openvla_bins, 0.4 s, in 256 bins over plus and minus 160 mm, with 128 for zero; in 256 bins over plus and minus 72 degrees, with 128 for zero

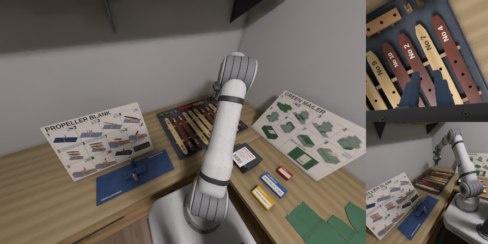R 254 -183 878, -2 52 85, 100 -5 6, 19. Base. Camera 660, 0 -70 -71

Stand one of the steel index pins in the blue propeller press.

98 80 184 136 135 135 45 128 128 128
